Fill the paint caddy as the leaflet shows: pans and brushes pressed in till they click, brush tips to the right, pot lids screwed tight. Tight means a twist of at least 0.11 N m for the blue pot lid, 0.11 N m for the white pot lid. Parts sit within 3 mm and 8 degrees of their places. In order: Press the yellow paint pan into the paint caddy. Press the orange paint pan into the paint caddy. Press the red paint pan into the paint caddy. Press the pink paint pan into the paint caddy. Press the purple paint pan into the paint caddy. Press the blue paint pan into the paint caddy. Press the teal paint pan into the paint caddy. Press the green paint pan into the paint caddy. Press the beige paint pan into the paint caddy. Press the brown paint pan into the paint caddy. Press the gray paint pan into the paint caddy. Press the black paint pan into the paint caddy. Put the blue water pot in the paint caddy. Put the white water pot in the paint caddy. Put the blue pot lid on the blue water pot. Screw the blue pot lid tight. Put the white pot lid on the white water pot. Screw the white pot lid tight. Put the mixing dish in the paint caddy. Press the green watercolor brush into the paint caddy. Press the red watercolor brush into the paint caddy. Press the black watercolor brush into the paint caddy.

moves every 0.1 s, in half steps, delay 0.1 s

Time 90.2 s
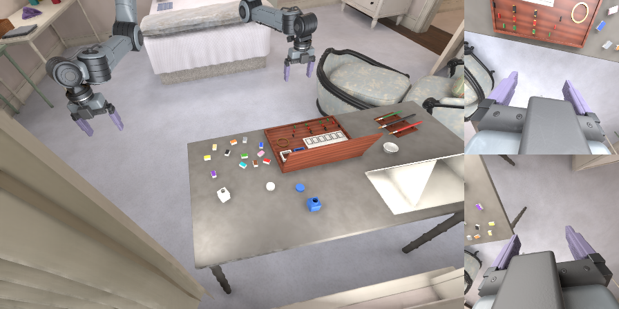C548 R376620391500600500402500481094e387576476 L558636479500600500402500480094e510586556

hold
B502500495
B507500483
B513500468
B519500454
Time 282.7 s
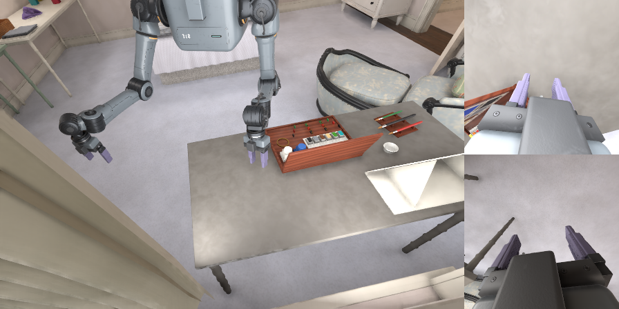C548 R326682413500600500402500522094e371638486 L510678390506596473420521557055e527650489

L561466417492486500500
L569466427492484500500
L577468435494482501500
L585470447494482501500
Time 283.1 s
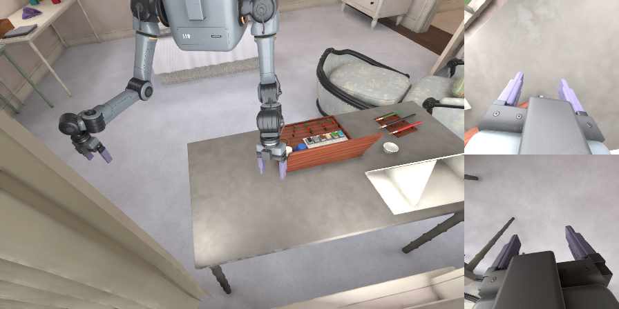C548 R326682413500600500402500522094e371638486 L523670372508594468414523546072e525648474

L591470458494484501500
L596472471496484501500
L602476481496482499500
L604478490496480499500
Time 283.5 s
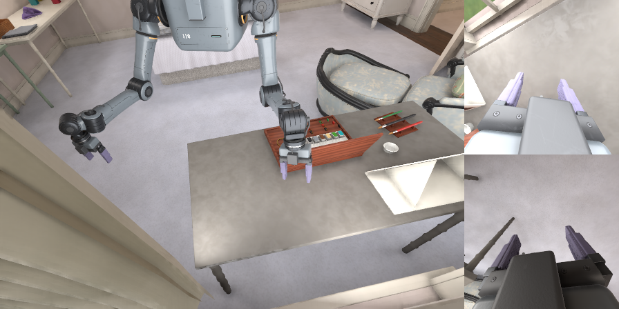C548 R326682413500600500402500522094e371638486 L543664362511593466409523534072e527645464

L605478498498480500500
L603480506498480500500
L604482510498480500500
L605486516500480502500
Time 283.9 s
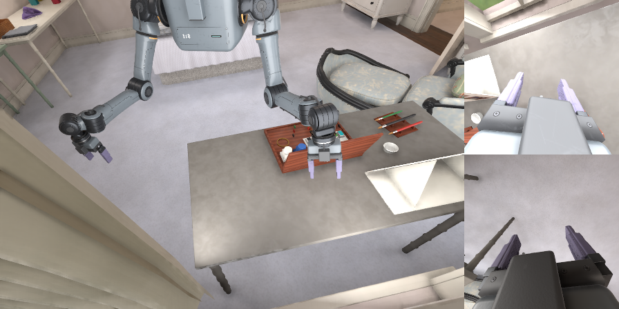C548 R326682413500600500403500522094e371638486 L566659361516593466405524519072e533643460

L604488520500480502500
L601488524498482500500
L602490528500482500500
L602492532500480500500
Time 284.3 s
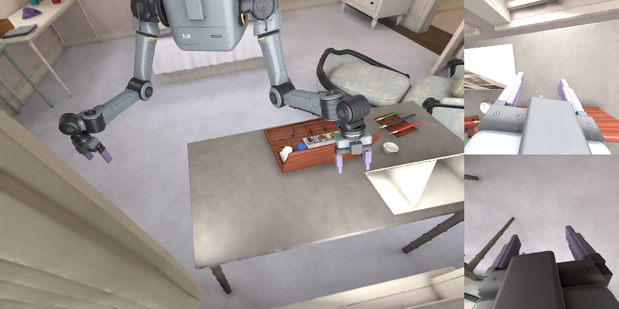C548 R326682413500600500402500522094e371638486 L589656365520593468403522505072e539640457

L599492533500480500500
L598496539500480502500
L598498541498482502500
L597502545500482500500
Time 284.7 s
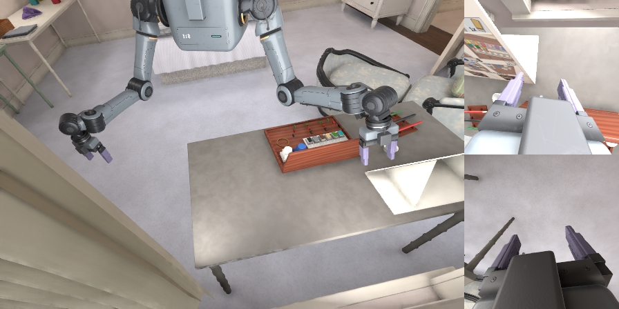C548 R326682413500600500402500522094e371638486 L608655372523593471403522492072e547637456

L593506551500482500500
L591508554500482500500
L586514559500482500500
L580520564502484502500
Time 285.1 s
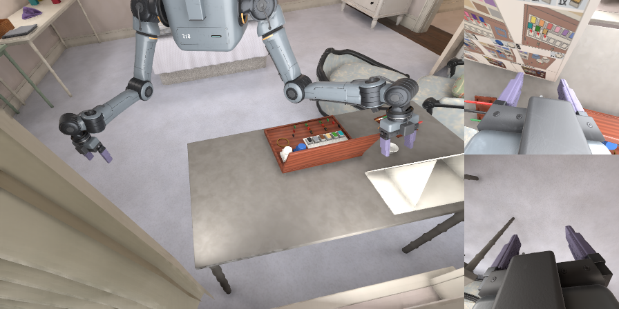C548 R326682413500600500402500522094e371638486 L632656384526593474405520477072e555634457

L575528569501486504500
L566536575506484509500
L553544579511484515500
L541554576508486520500
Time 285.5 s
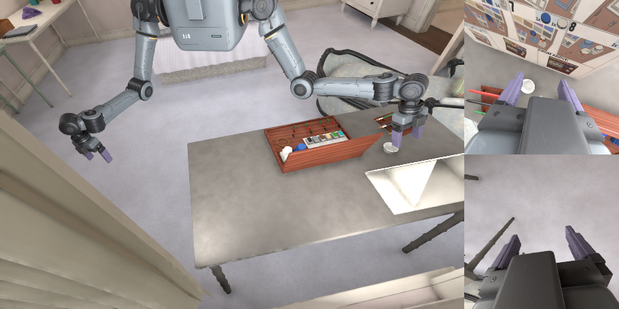C548 R326682413500600500402500522094e371638486 L649662400524595479407516466072e562631460

L528564569504488521500
L515564552498490518500
L509558537494492511500
L502544519495496505500
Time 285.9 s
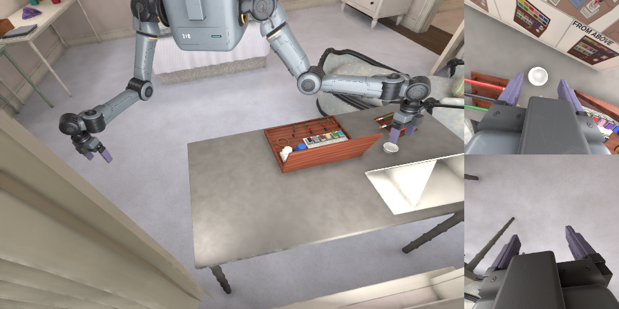C548 R326682413500600500402500522094e371638486 L656675414511598484409503458072e568629462

L500530508498498502500
hold
L500502500
hold
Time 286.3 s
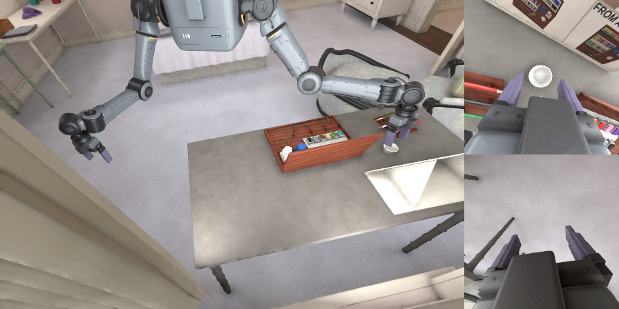C548 R326682413500600500402500522094e371638486 L656682417509598481410500456072e568629463

hold
L502520500
L502540500
L500542500
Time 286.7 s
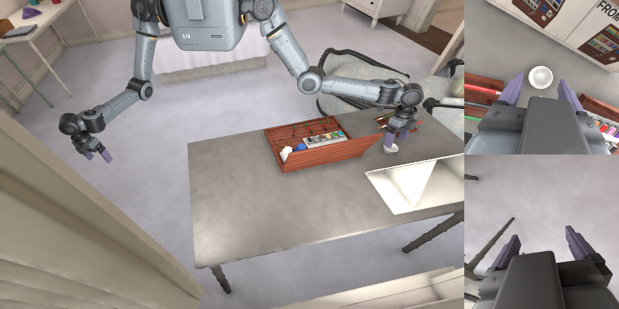C548 R326682413500600500402500522094e371638486 L656685417509598481410500456072e568629463

L500536500
L500526500
L500516500500500500478
L500508500
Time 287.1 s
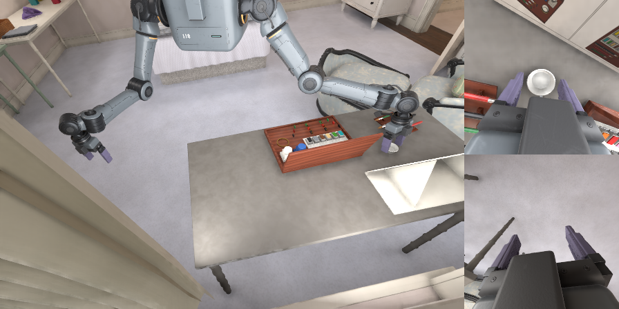C548 R326682413500600500402500522094e371638486 L656692417509598481410500456072e568629463

L500504500
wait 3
L500502500500500500492
hold
hold
L500486502500500500490
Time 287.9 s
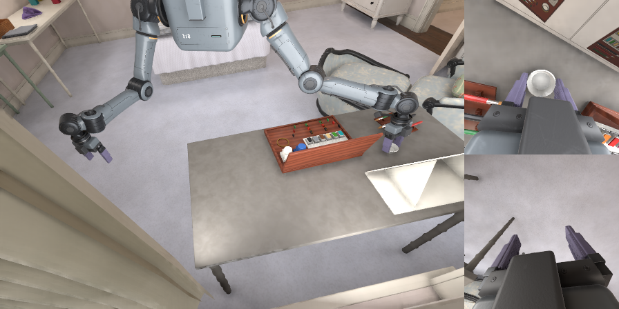C548 R326682413500600500402500522094e371638486 L656693417509598481410500456056e569628463

L495470503
L483456511503496495500
L463450519504490489500
L436460529499484484500
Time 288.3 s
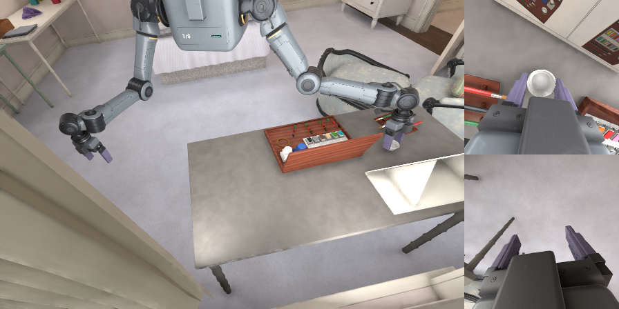C548 R326682413500600500402500522094e371638486 L655687418511598482411502455056e565631464

L415474533494482478500
L403486532492480482500
L402494530492478488500
L403498524493478494500
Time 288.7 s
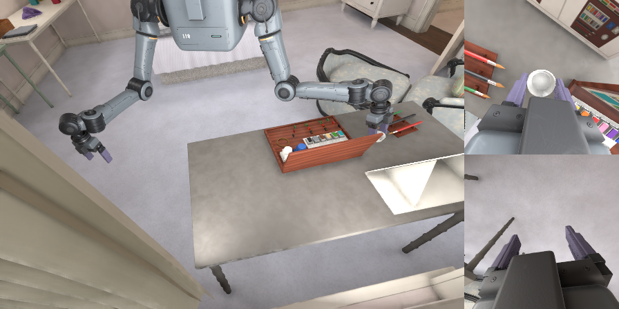C548 R326682413500600500403500522094e371638486 L638680425527594482419512443056e544645476

L399500521494476499500
L396502517494474501500
L395504514494474501500
L395502512494476501500
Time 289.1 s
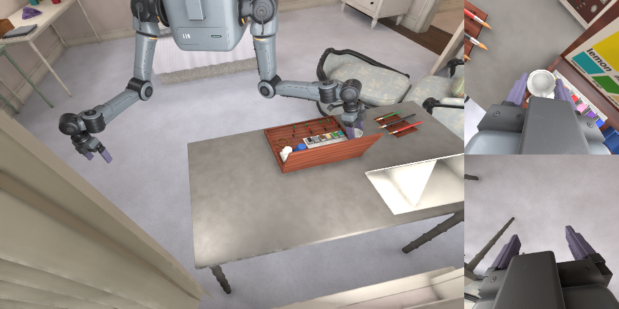C548 R326682413500600500402500522094e371638486 L615680430533593483431512428056e527650493

L397500511492476500500
L396498507491474502500
L395498504491476502500
L395498502491478502500
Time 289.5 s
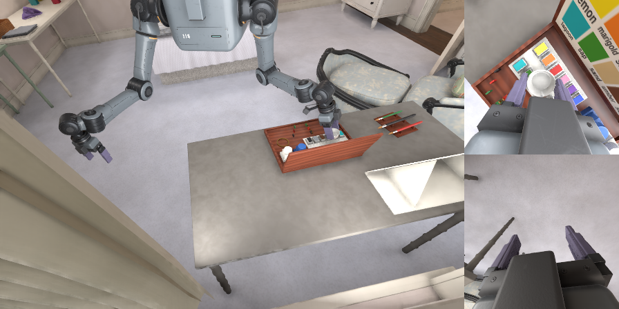C548 R326682413500600500402500522094e371638486 L592680432537592484446507416056e529646517

L393498502493478505500
L391498501498480510500
L389500503505482515500
L387504502508484520500
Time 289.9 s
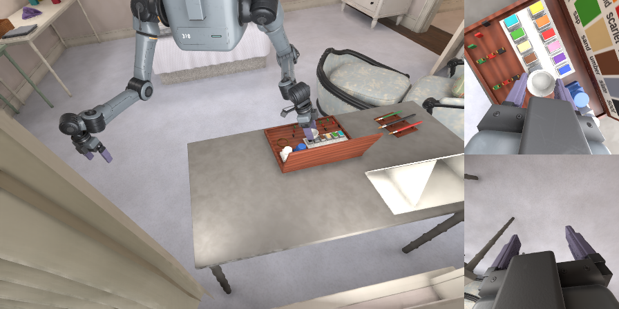C548 R326682413500600500403500522094e371638486 L569679433537592486461502408056e556633528

L391506501508486522500
L406512500506492520500
L429518499503498515500
L459524499500500508500
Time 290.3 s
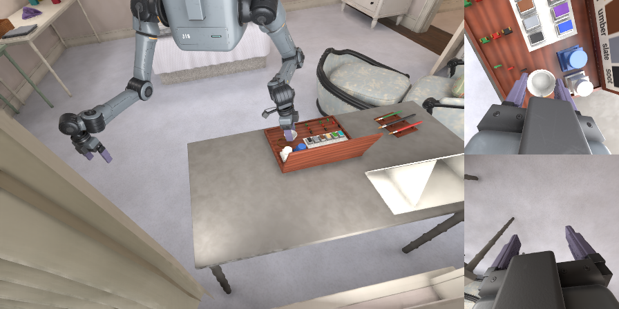C548 R326682413500600500403500522094e371638486 L548680433525597493469501405056e559635521

L485524501
L498514500
hold
hold
